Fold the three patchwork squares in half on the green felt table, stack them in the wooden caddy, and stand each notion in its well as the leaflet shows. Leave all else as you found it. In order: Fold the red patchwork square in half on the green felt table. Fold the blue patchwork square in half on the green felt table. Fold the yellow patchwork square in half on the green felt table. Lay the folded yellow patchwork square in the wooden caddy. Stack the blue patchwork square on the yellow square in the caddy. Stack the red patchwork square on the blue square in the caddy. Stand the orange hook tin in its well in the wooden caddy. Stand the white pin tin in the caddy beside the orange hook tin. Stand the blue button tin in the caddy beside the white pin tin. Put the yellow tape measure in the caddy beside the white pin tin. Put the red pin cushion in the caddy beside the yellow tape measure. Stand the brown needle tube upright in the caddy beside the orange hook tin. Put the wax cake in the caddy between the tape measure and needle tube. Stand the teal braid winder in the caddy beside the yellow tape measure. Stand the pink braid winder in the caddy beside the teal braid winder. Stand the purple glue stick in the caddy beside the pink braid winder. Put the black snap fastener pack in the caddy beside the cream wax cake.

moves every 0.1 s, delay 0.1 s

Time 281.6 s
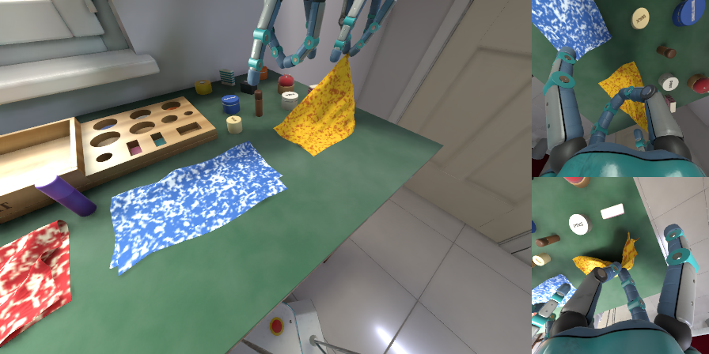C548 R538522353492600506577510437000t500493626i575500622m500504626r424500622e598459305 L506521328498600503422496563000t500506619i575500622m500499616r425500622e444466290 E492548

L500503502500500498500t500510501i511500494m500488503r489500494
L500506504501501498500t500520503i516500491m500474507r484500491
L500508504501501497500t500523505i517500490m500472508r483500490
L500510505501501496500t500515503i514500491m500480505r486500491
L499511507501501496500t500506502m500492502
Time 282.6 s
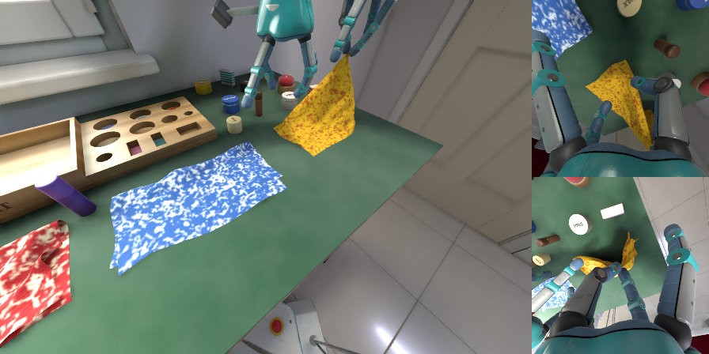C548 R538522353492600506577510437000t500493626i575500622m500504626r424500622e598459305 L507533335509599505425504566041t500527623i596500609m500473623r404500609e443474290 E492548

L504515508501501497500
L504515508501501497500t500499500
L504515507501501497500t500499500m500501500
L503515505t500499500m500501500
L502514503500500499500t500499500m500501500
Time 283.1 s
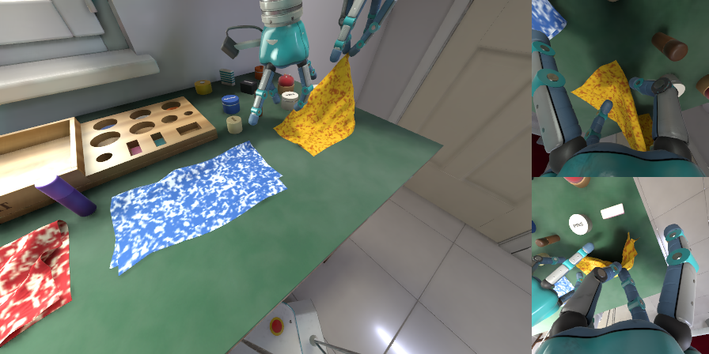C548 R538522353492600506577510437000t500493626i575500622m500504626r424500622e598459305 L509542340515599506426507567037t500525623i596500609m500475623r404500609e447479288 E492548

L502512503t500499500m500501500
L502510502m500501500
L502508500
L501505500
L500502500
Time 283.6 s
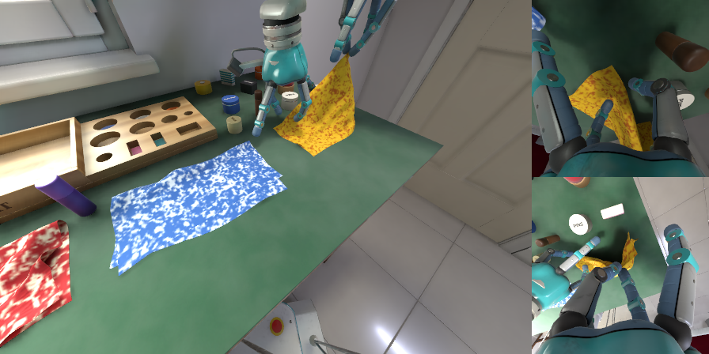C548 R538522353492600506577510437000t500493626i575500622m500504626r424500622e598459305 L510548341515599505426508567035t500524623i596500609m500476623r404500609e452482286 E492548

hold
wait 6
Lt500495500m500505500
hold
Lt500495500m500505500
Lt500495500m500506500
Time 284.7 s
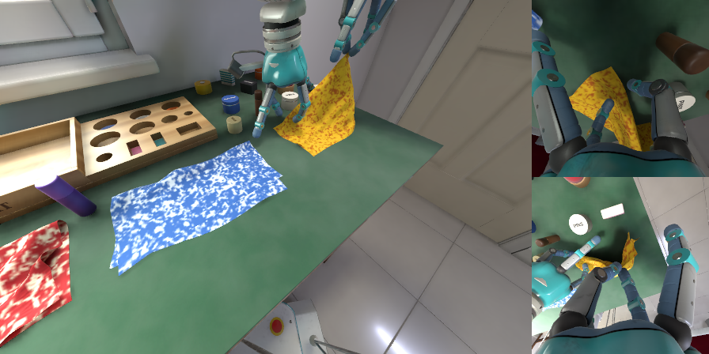C548 R538522353492600506577510437000t500493626i575500622m500504626r424500622e598459305 L510549341515599506426508567029t500521623i596500609m500479623r404500609e453483286 E492548

Lt500495500m500505500
Lt500495500m500506500
Lt500495500m500506500
Lt500495500m500506500
Lt500495500m500506500
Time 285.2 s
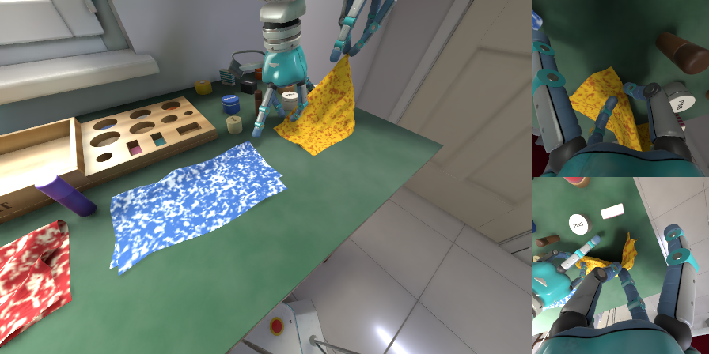C548 R538522353492600506577510437000t500493626i575500622m500504626r424500622e598459305 L510549341515599506426508567014t500514623i596500609m500486624r404500609e453482286 E492548

Lt500495500m500506499
Lt500495500m500506499
Lt500495500m500506500
Lt500495500m500506501
Lt500495500m500506502
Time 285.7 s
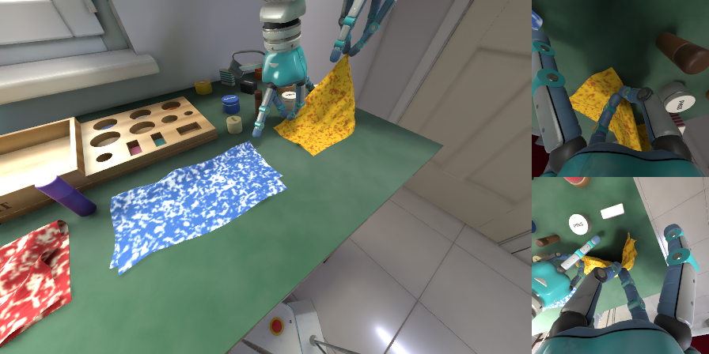C548 R538522353492600506577510437000t500493626i575500622m500504626r424500622e598459305 L510549341515599506426508567000t500506623i596500609m500494623r404500609e453482286 E492548

Lt500494499m500508500
Lt500492495m500515493
Lt500478484i496500503m500537474r504500503
Lt500467470i495500504m500550449r505500504
Lt500465466i495500504m500552440r505500504
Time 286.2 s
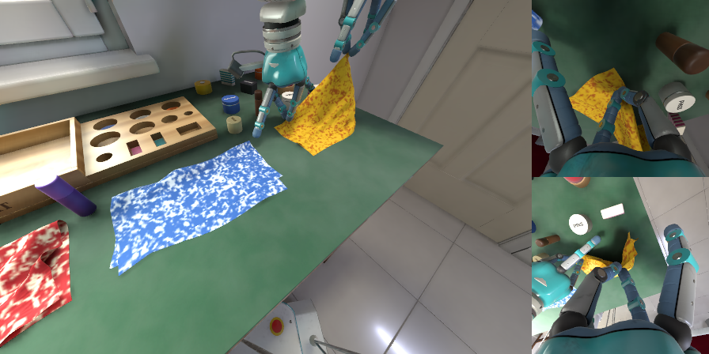C548 R538522353492600506577510437000t500493626i575500622m500504626r424500622e598459305 L510549341515599506426508567000t500504624i595500609m500497627r405500609e453483286 E492548

Lt500467468i495500504r505500504
Lt500468468i495500504r505500504
Li494500504r506500504
Li494500504r506500504
Li494500504r506500504
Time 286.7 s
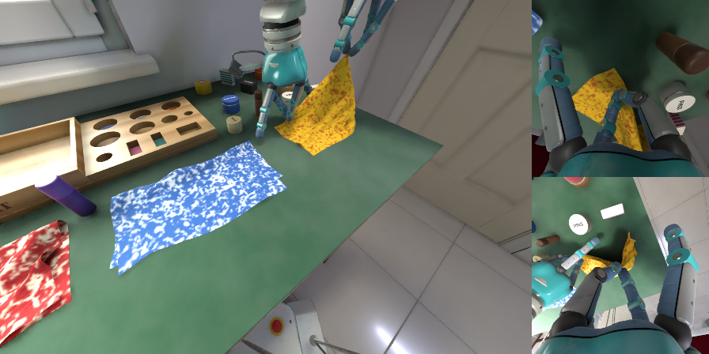C548 R538522353492600506577510437000t500493626i575500622m500504626r424500622e598459305 L510549341515599506426508567000t500501622i588500615m500496627r412500615e453483286 E492548

Li494500503r506500503
Li494500503r506500503
Li495500503
Li495500502r505500502
Li496500502r504500502
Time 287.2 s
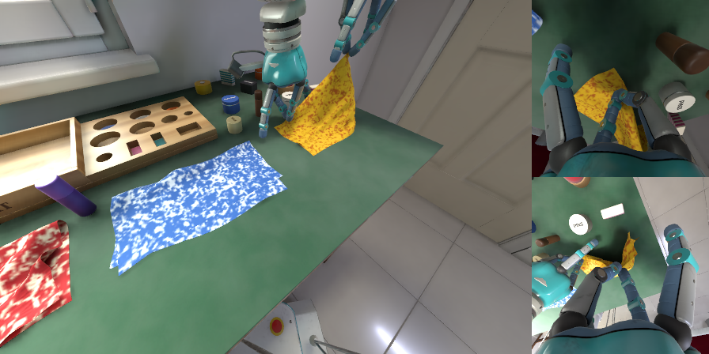C548 R538522353492600506577510437000t500493626i575500622m500504626r424500622e598459305 L510549341515599506426508567000t500501622i579500620m500496627r421500620e453483286 E492548

hold
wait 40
Lt500470470i501500500m500551443r499500500
Lt500483484i507500496m500538466r493500496
Lt500506497i516500490m500515485r488500494
Lt500519501m500488496r485500491
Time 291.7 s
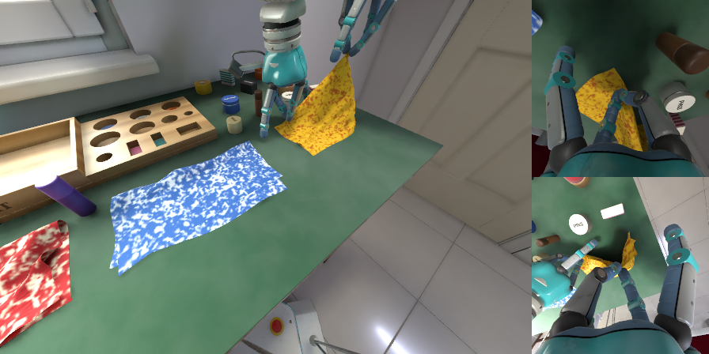C548 R538522353492600506577510437000t500493626i575500622m500504626r424500622e598459305 L510549341515599506426508567000t500503622i579500620m500497626r421500620e453483286 E492548

Lt500518501i511500492m500477499r487500491
Lt500514502i508500494m500479500r493500495
Lr496500497
Li503500498
Li502500498r496500497
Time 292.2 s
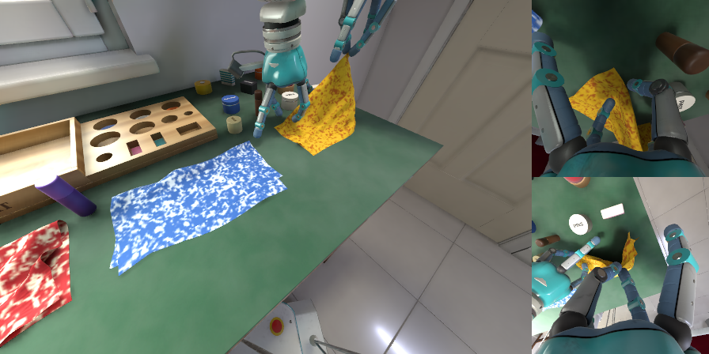C548 R538522353492600506577510437000t500493626i575500622m500504626r424500622e598459305 L510549341515599506426508567030t500522623i594500610m500479623r407500612e453483286 E492548

hold
hold
hold
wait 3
L501499500501500500500i500500501
L501499500503500499500
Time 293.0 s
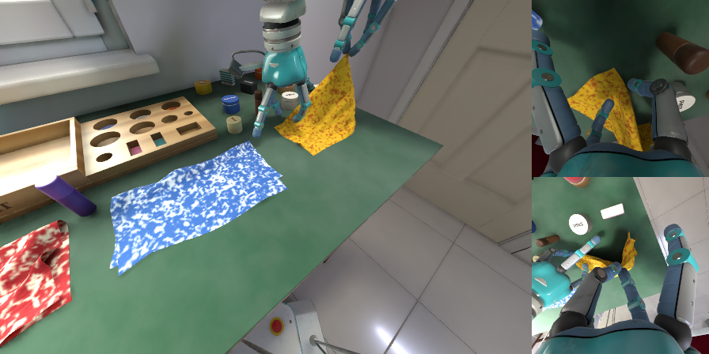C548 R538522353492600506577510437000t500493626i575500622m500504626r424500622e598459305 L510549341515599506426508567032t500523623i596500608m500478623r404500609e453483286 E492548

L501499501504500499500
L501500502504500499500
L501500502504500499500
L501500502504500499500
L502499502504500499500i500500499
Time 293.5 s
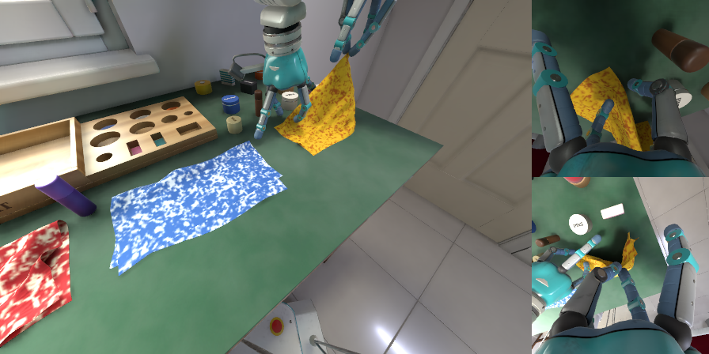C548 R538522353492600506577510437000t500493626i575500622m500504626r424500622e598459305 L510549342517598512426505567032t500523623i596500609m500478623r404500609e450483287 E492548

L502499502504500499500
L501499501503500499500i501500499
L500499501503500500500
L500499500
hold
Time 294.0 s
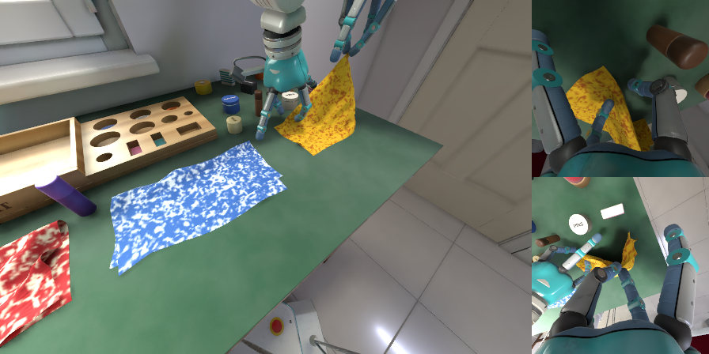C548 R538522353492600506577510437000t500493626i575500622m500504626r424500622e598459305 L511550344518597518426501568032t500523623i597500608m500478623r404500609e448484287 E492548

hold
L501500500499500499500
L502501501
L502501501499500499500
L501501501499500499500
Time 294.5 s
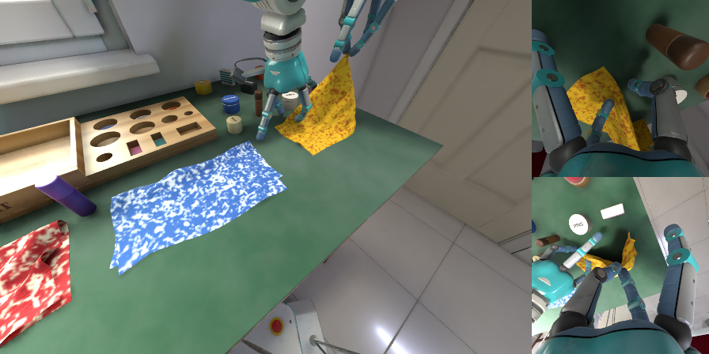C548 R538522353492600506577510437000t500493626i575500622m500504626r424500622e598459305 L511550344519597518426502567032t500523623i597500608m500478623r404500609e449484287 E492548

L502501501499500499500
L502501501499500499500
hold
Li498500502
hold
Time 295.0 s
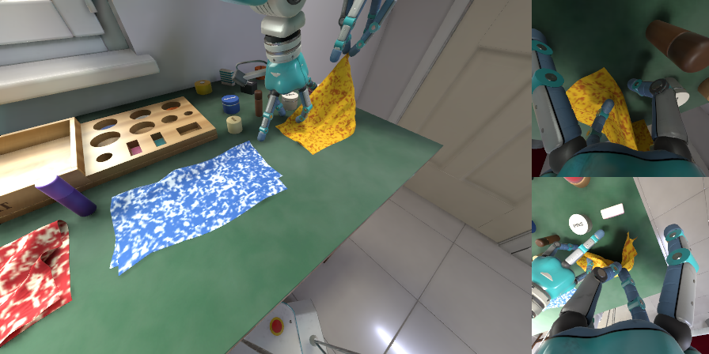C548 R538522353492600506577510437000t500493626i575500622m500504626r424500622e598459305 L512551345520597516426505567032t500523623i598500607m500478623r404500609e452485286 E492548

hold
L501499499t500495500m500504500
L502499498
L503499497t500495500i498500501m500504500
L503499497t500495500m500504500
L503499497t500495500i499500501m500504500
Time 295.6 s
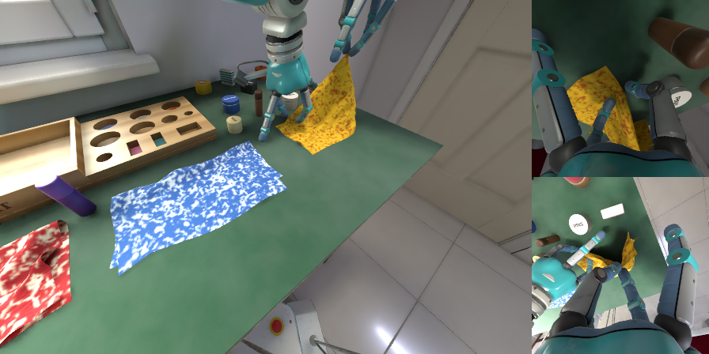C548 R538522353492600506577510437000t500493626i575500622m500504626r424500622e598459305 L513551345520597516426504568023t500518623i597500607m500481623r404500609e452485286 E492548

L503499497t500495500m500504500
Lt500495500m500505500
L502499498t500495500m500505500
L503499497t500495500m500505500
L503499497t500495500m500505500
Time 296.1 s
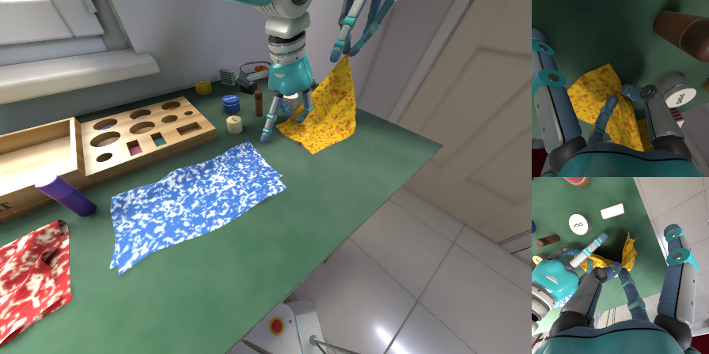C548 R538522353492600506577510437000t500493626i575500622m500504626r424500622e598459305 L514551344520597516427505568009t500510623i598500607m500487623r404500609e452485285 E492548

L502499498t500495500m500505500
L502499498t500495500m500506500
Lt500494499m500506499
Lt500494500m500507500
Lt500494499m500509501
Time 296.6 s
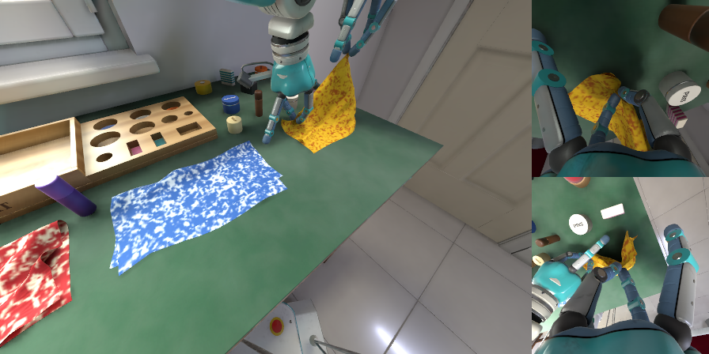C548 R538522353492600506577510437000t500493626i575500622m500504626r424500622e598459305 L515551343520597516427505568000t500505624i598500607m500491625r404500609e452485285 E492548

Lt500496498
Lt500481488i497500503m500527481r502500502
Lt500469475i494500505m500544458r505500504
Lt500462463m500549437
Li494500505m500550438r505500504
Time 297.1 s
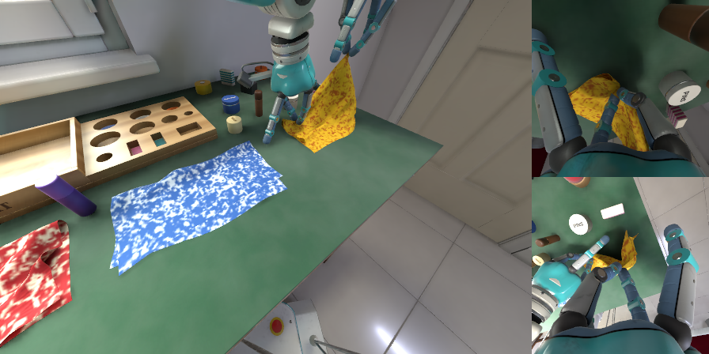C548 R538522353492600506577510437000t500493626i575500622m500504626r424500622e598459305 L515551343520597516426505568000t500502624i597500608m500491628r407500611e452485285 E492548

Lt500465465m500551439r505500504
Lr505500504
Lr506500504
L500499499r505500504
L499496497r504500503
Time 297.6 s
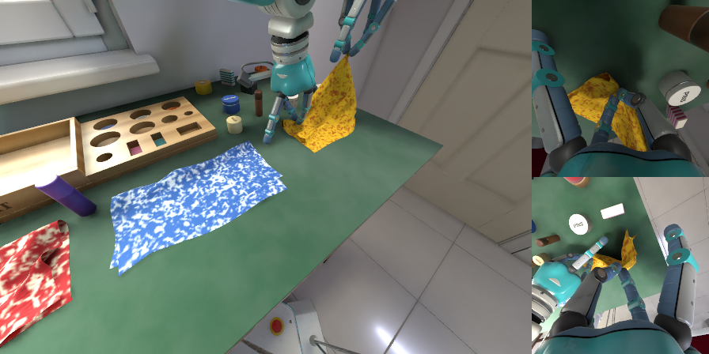C548 R538522353492600506577510437000t500493626i575500622m500504626r424500622e598459305 L515551343520597515426505567000t500501624i596500608m500491628r414500617e452485285 E492548

L496494495i495500504r504500502
L494491494i495500504r501500501
L493489493t500467469i495500504m500549446
L493487492t500471476i495500504m500545458r503500501
L493486491t500476482i494500504m500539469r502500501
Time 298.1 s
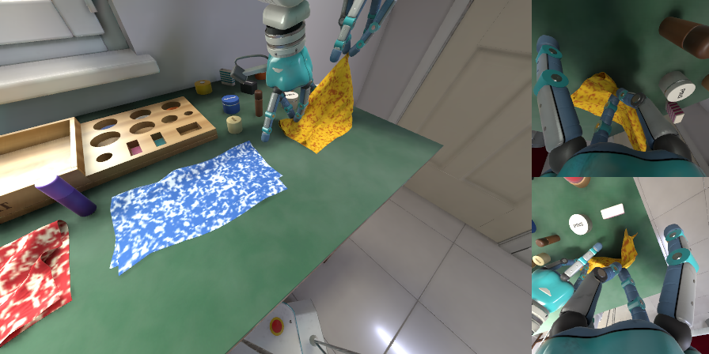C548 R538522353492600506577510437000t500493626i575500622m500504626r424500622e598459305 L512548340521597516426505567000t500501624i590500614m500491628r416500619e445483288 E492548

L493484491499499502500t500480486i494500504m500535475r501500500
L493483491498499503500i494500504r502500501
L495481490498499503500i494500503
L495480491498499503500i495500503r503500501
L496480491497499504500
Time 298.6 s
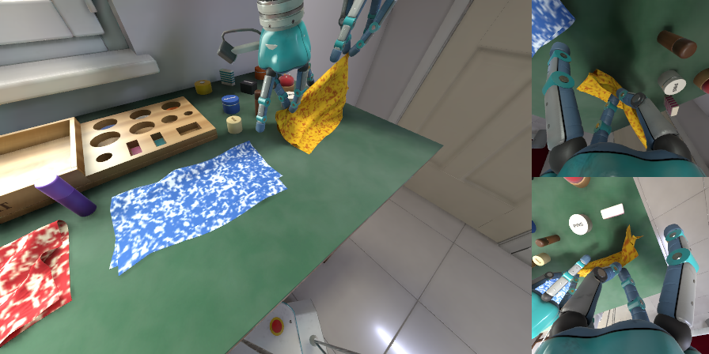C548 R538522353492600506577510437000t500493626i575500622m500504626r424500622e598459305 L508539335517598514425503566000t500501624i581500620m500490628r421500621e438479290 E492548

L496479492497499504500i497500502
L497479493498499504500i498500501r503500501
L498480494498499504500i499500500r502500501
L500481494497499504500
L501482495497499504500
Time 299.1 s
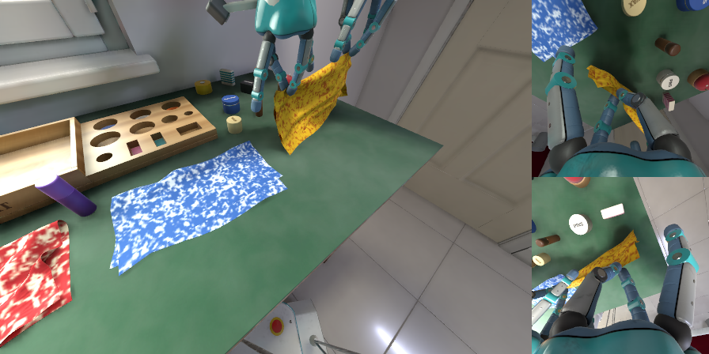C548 R538522353492600506577510437000t500493626i575500622m500504626r424500622e598459305 L506529332509599510424501565000t500501624i577500621m500490628r424500622e438472291 E492548

L501483495498499504500i498500501
L501484496498498504500
L501487497498498503500
L501490498498499503500
L500494498499500502500
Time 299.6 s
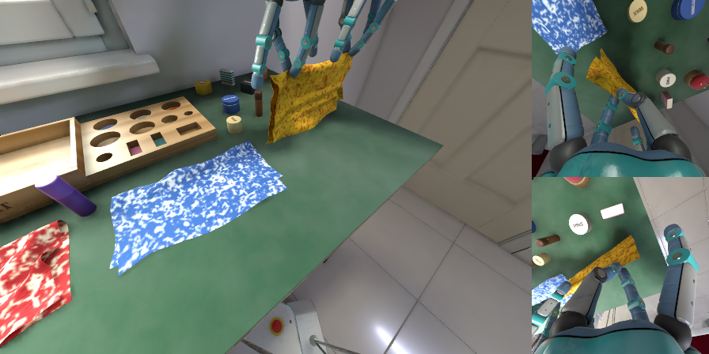C548 R538522353492600506577510437000t500493626i575500622m500504626r424500622e598459305 L507521330502600506422498562000t500501624i576500622m500490628r425500622e442466291 E492548

L501497499
hold
hold
hold
hold
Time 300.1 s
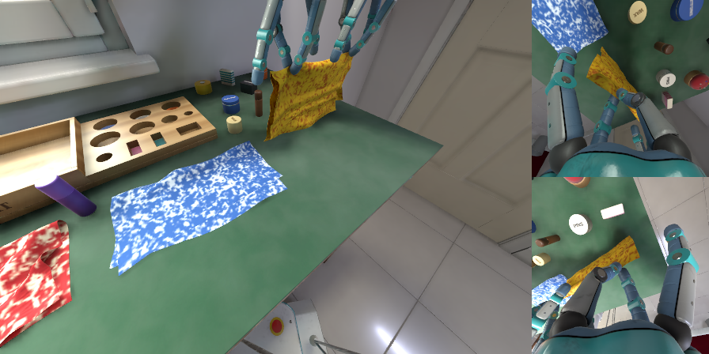C548 R538522353492600506577510437000t500493626i575500622m500504626r424500622e598459305 L507520330501600505422498563000t500501624i576500622m500490628r425500622e443466291 E492548

hold
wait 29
R498494498 L498494498
R496489497 L495489497
R494485495500501500500 L493486496500501500500
R494485494500502500500 L493485496500502500500
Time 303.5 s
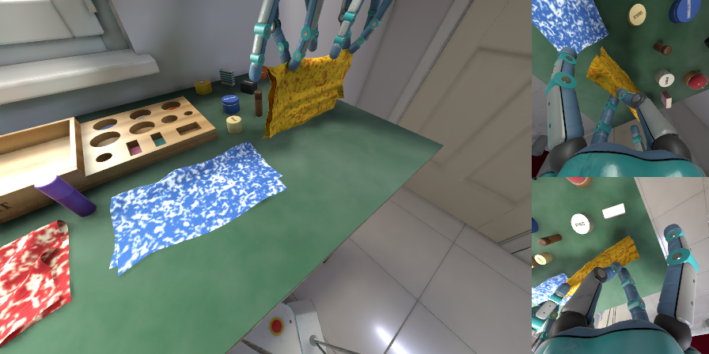C548 R537520352492600506577510437000t500493626i575500622m500504626r424500622e597458305 L506518329501600505422498563000t500501624i576500622m500490628r425500622e442464291 E492548

R493484493500504500500 L491484497500504500500
R492483491500505499500 L489484497500505500500e486497501
R490485490500506499500 L486485496500506501500
R488487489500506500500 L484487496500506501500
R487489488500506500500 L483489495500506500500
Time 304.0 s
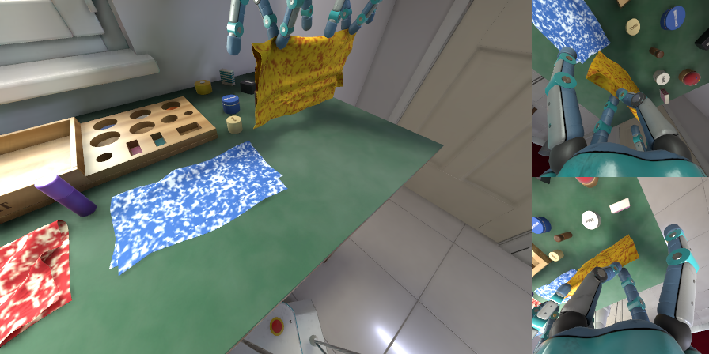C548 R533512349494600506572509432000t500493626i575500622m500504626r424500622e596453305 L500511328501600505427497568000t500501624i576500622m500490628r425500622e435462292 E492548

R485490486500507500500 L481491494500507500500
R483491485499507500500 L478492493500507501500
R481492484499507500500 L477492492500507501500
R479493483500508500500 L475492492500508501500
R477493482500508499500 L474493491500508500500
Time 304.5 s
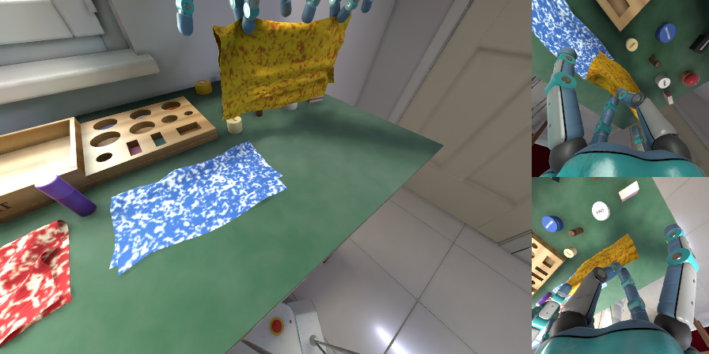C548 R524508341495600506563508423000t500493626i575500622m500504626r424500622e592451306 L489506325501600505436496577000t500501624i576500622m500490628r425500622e423460292 E492548

R476494482500508499500 L473494491500508500500
R476495482500508500500 L473496491500508501500
R477497482500508500500e482494503 L473497492500508501500
R477498483500508500500 L474498492500508501500
R476498483500508500500 L474498492500508501500
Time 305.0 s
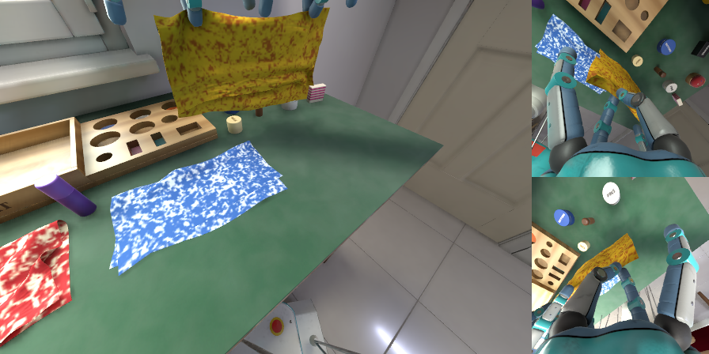C548 R512506332496600506550507414000t500493626i575500622m500504626r424500622e582448308 L475504321501600506449496586000t500501624i576500622m500490628r425500622e408459289 E492548

R477498483500508500500 L475498493500508500500
R478498483500508500500 L476499493499508500500
R478499483500508500500 L476499493499507501500
R478499484500507500500 L477498494500507501500
R479499485500507500500 L478499494500508501500
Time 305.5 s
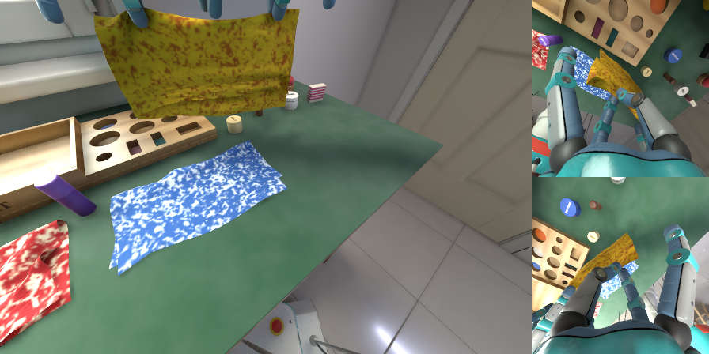C548 R499505323498600506537507407000t500493626i575500622m500504626r424500622e571446309 L461504317501600505462496593000t500501624i576500622m500490628r425500622e395459284 E492548

R479498485500508500500 L479499495500508501500
R480498486500507500500 L480498495500507500500
R482498486500507500500 L482498495500507500500
R483499487500507500500 L483499496500507501500
R485499489500506500500 L485499497500506501500
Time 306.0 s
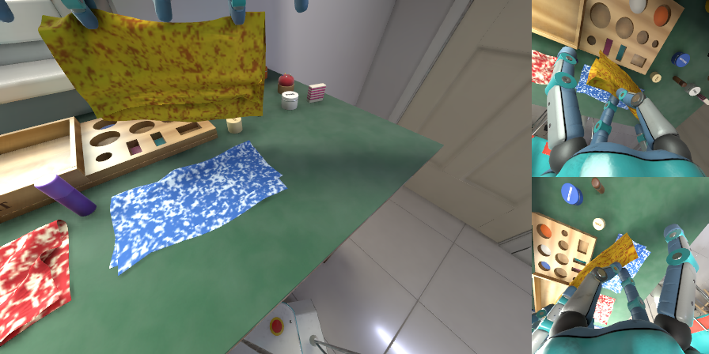C548 R488505315499600506524506403000t500493626i575500622m500504626r424500622e560445309 L449504315501600505476495597000t500501624i576500622m500490628r425500622e385459278 E492548

R486499489500506500500 L487499497500506500500
R487498490500506500500 L489499497500506500500
R490498492500505500500 L490498498500505501500
R495499495 L495498499
L499499499500501500500
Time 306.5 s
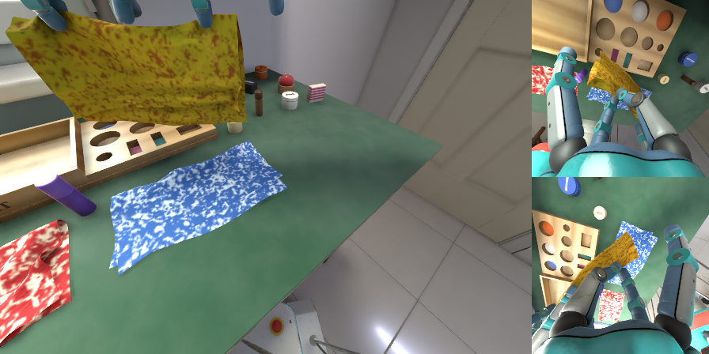C548 R481505310501600506513505401000t500493626i575500622m500504626r424500622e552445308 L442504314500600505487495599000t500501624i576500622m500490628r425500622e380459274 E492548

L500499499
hold
hold
B500500505
B500500514
